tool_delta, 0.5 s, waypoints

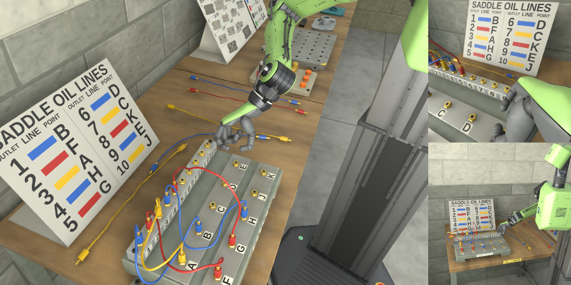R 69 590 644, 2 86 -51, -95 18 27, 14, tips 17 26 106, 17 67 108, 7 43 75, -10 40 66. Base. Camera 706, 2 65 76, 100 -3 0

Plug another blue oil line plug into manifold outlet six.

R408481489483496561501t500500500i500500500m500500500r500500500 B500500500
